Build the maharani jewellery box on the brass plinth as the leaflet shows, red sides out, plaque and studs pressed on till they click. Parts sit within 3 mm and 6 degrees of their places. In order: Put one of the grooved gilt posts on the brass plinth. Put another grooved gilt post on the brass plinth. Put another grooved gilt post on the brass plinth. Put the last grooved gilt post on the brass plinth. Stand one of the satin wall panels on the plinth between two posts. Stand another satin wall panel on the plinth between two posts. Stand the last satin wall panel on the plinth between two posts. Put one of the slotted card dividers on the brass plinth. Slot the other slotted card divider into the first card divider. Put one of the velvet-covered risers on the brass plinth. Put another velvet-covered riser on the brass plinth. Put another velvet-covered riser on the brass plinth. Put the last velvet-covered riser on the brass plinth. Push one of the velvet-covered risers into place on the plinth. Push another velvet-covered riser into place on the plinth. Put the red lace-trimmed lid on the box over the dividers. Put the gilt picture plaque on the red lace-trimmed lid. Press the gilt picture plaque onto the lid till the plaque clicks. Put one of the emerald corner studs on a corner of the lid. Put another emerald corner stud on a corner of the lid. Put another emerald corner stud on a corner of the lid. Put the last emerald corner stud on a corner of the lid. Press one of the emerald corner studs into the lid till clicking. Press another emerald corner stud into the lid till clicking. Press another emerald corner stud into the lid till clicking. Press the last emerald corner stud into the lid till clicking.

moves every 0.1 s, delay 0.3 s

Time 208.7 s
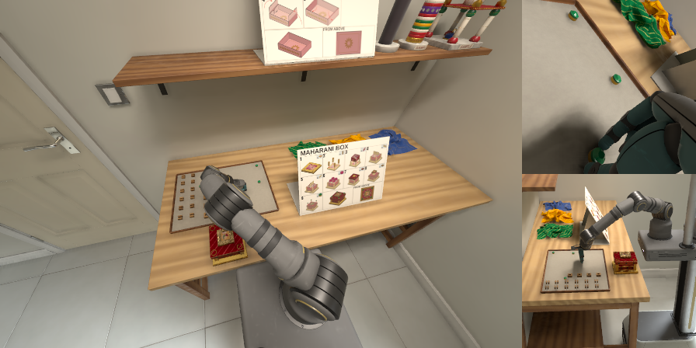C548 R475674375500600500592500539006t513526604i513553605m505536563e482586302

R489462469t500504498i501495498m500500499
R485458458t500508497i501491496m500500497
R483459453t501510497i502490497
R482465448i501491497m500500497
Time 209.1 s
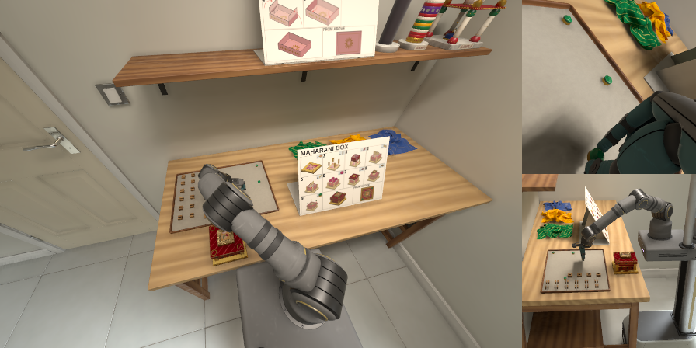C548 R474668372500600500592500539004t513527605i513551606m505536563e483581299

R481473444m500500497
R479483441
R478491440m500500497
R479498441
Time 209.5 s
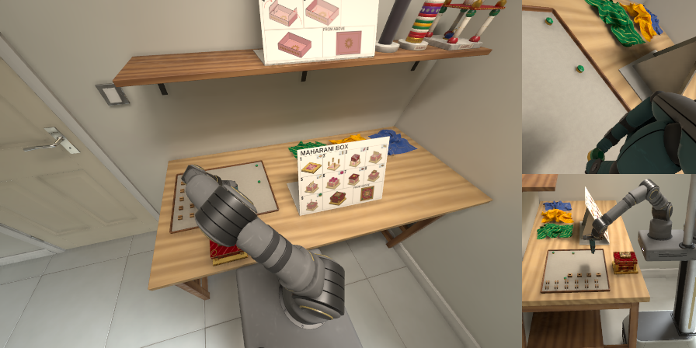C548 R466652353499600501592500539003t513528604i513550605m505537559e487566284

R481502446
R486507460m500500498
R491510474
R496508488
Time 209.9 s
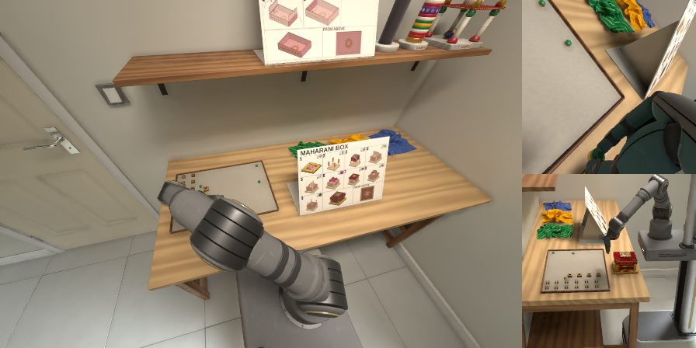C548 R458649331500600501592500539003t513528604i513550605m505537556e488563274

Rm500500498
R500500500500500501500
R501500501
hold
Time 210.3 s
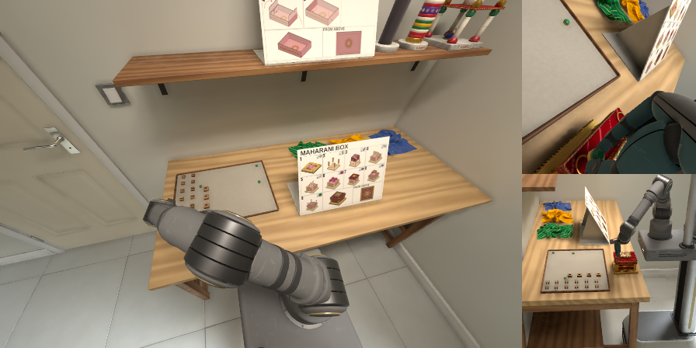C548 R455652322500600501592500539003t513528604i513550605m505537555e487563272

hold
hold
hold
R500501501
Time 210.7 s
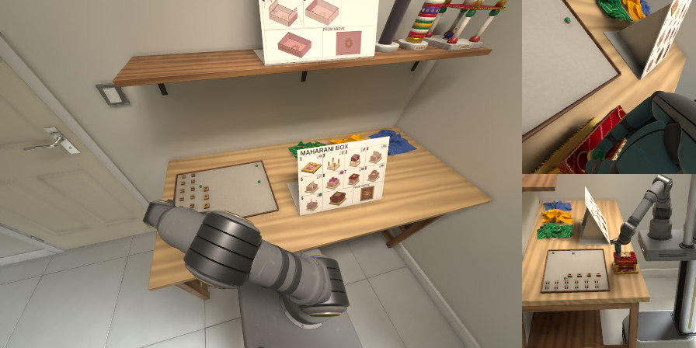C548 R455652322499600501592501539003t513528604i513550605m505537553e487563272

R499502501500500501500
R499503501
R500503501
R501504501
R501504501
R501503500
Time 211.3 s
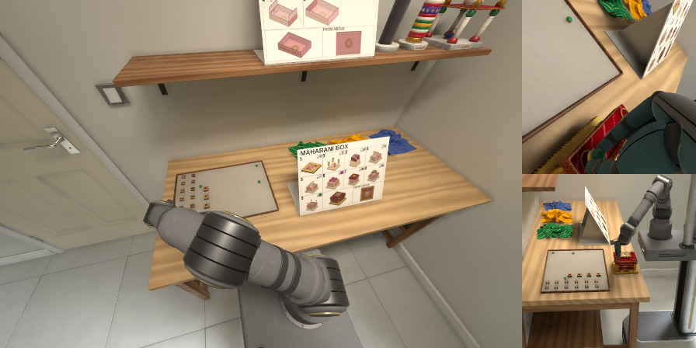C548 R454653322498600501592501539003t513528604i513550605m505537553e487564272

R501502500
hold
hold
hold
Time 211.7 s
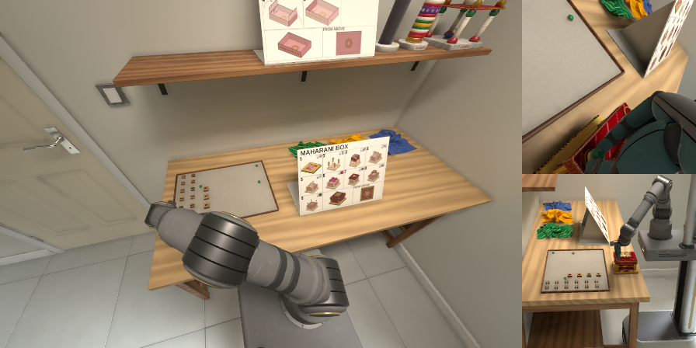C548 R454654322498600501592501539003t513528604i513550605m505537553e486564272

R501500501t501506498i501494498m500501500
Rt500501500i500499500m500501500
Rt500499500i500501500m500499500
Rt500499500i500501500m500499500
Rt500498500i500502500
R501497501t500497500i500502500
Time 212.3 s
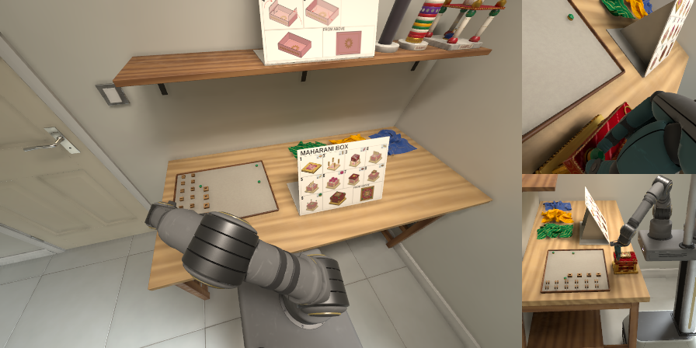C548 R454655322498600501592501539004t513527604i513551605m505538553e486564272

R501489501t500493500i500507500m500500502
R503482504t500493500i500507500m500501504
R511484517i500506500m500500507
R521490534
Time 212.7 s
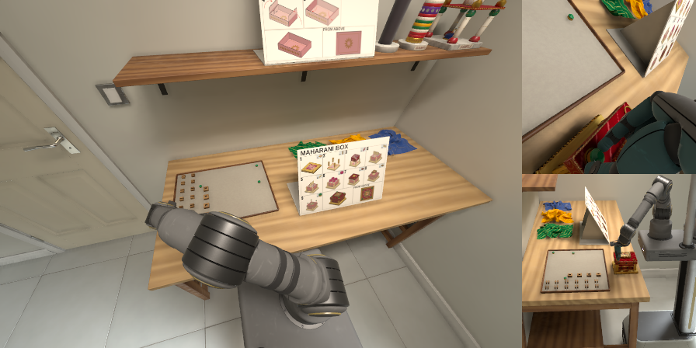C548 R454655322498600501592501539007t513525604i513553605m505537553e486564272

R530496548m500500505
R534498555500500499500
R536499558
R537500559
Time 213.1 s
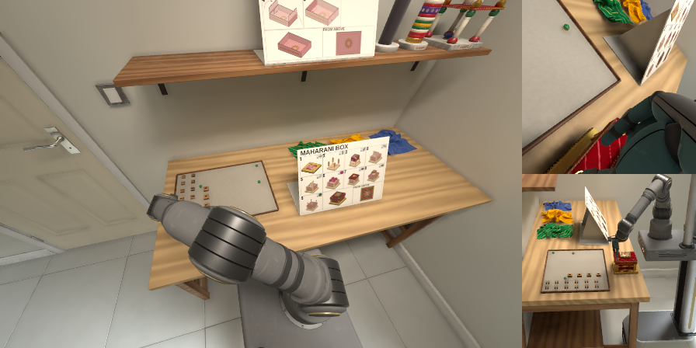C548 R459649330498600501592502539017t513519604i513560605m505536560e490562276

R537502559
R537505558
R536512557
R535518556500500500500
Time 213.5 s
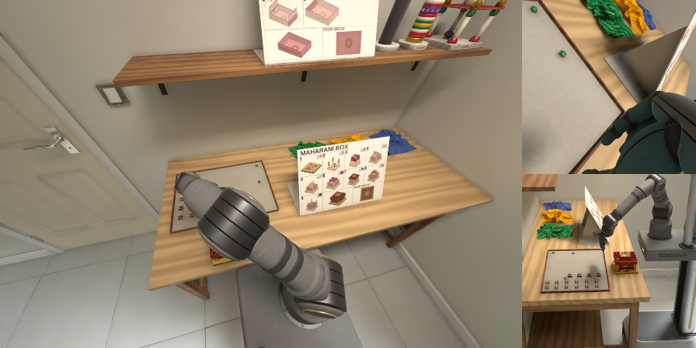C548 R472649350499600500592501539018t513518604i513560605m505537562e490563285

R534525554
R532529552
R530531548
R528530544
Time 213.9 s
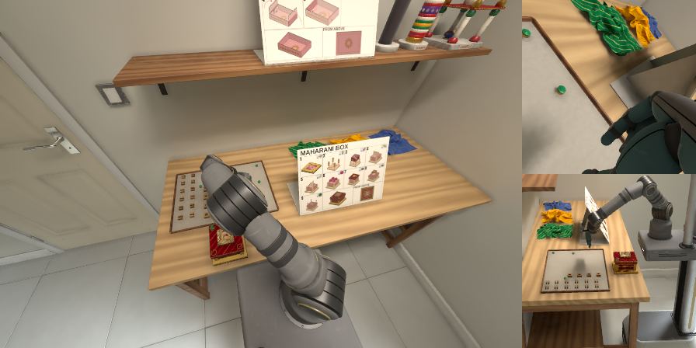C548 R484653369499600500592501539018t513518604i513560605m505537562e490568294

R522526534
R515520523
R507512511
hold
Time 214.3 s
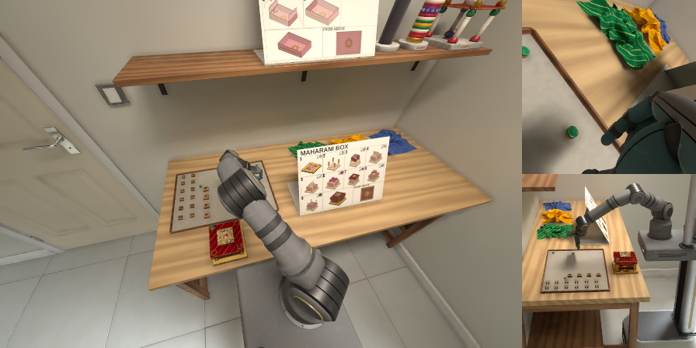C548 R495664387500600500592500539018t513518604i513560605m505537562e491579308

R500500501500500499500
R500499500500500499500
hold
R501501500t500503500i500498500
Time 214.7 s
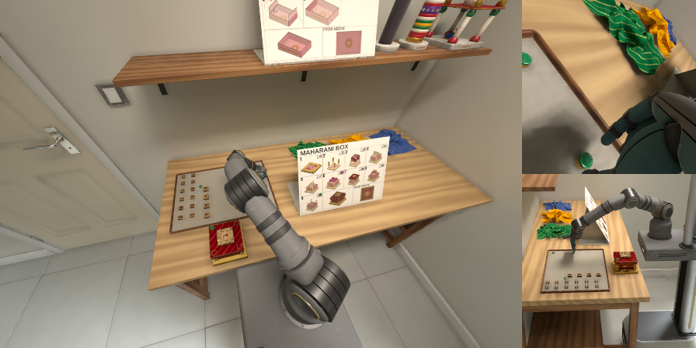C548 R499669393499600500592501539018t513518604i513560605m505537562e492585313

R501506500t500505500i500496500
R500512501i500496500
R500513501t500504500i500496500
R500509501t500504500i500496500
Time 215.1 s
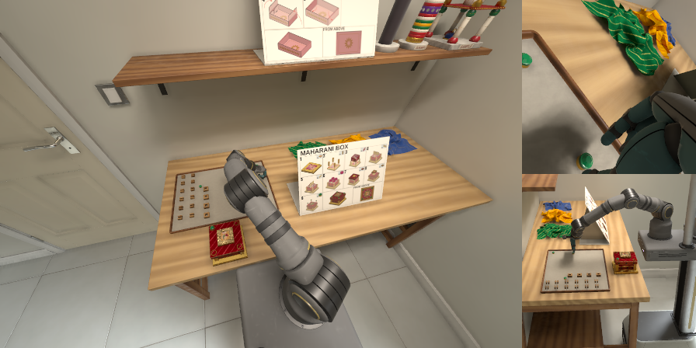C548 R499669393500600500592500539016t513520604i513559605m505537562e492585313

R501505500i500496500
Rt500504500i500495500
Rt500504500i500495500
R500499499t500504500i500495500
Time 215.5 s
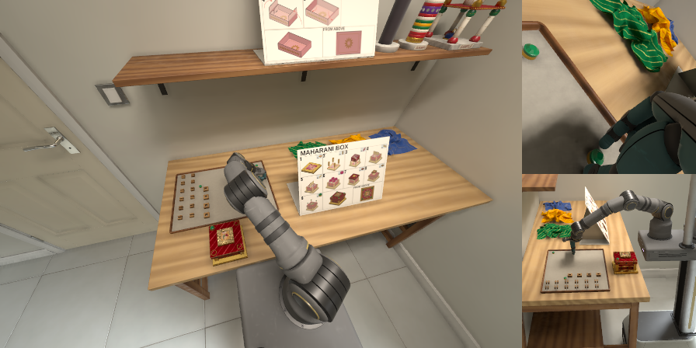C548 R499674393500600500592500539008t513525604i513554605m506537562e491588314

R499492496500499501500t500502500
R497482491t500503499i501495498
R494471479t500508497i501492497m500500498
R489465466t501511496i502489496m500500497
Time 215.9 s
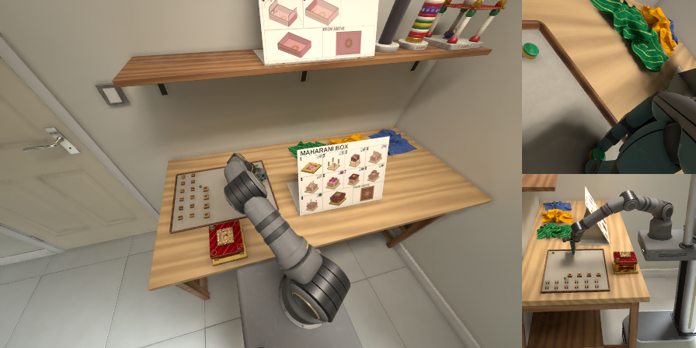C548 R499673393500600500592500539004t513528605i513552606m506537562e491588314

R486462455
R485462450t501511497m500500497
R484466446
R483471444m500500497
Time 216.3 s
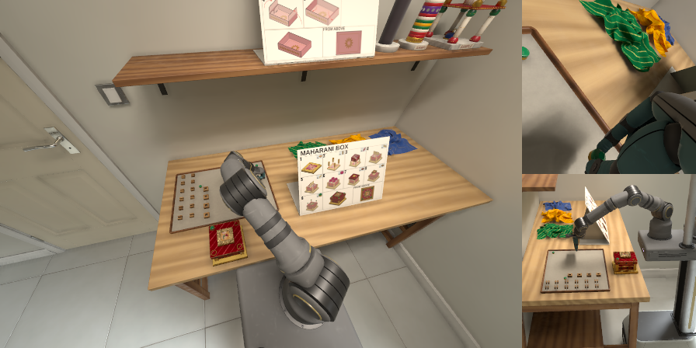C548 R495663384499600501592500540003t513528604i513550605m506537560e490575303

R481479441
R481487439
R480494437499501500500m500500498
R481498437
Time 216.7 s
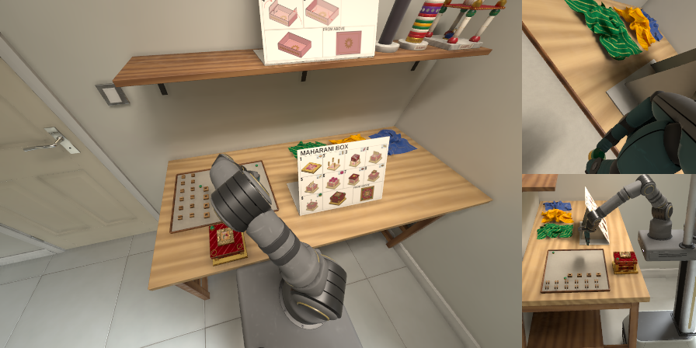C548 R489651364499600501592500540003t513529604i513550605m506537557e493562288

R481500440
R483503445m500500498
R487507459
R492510473
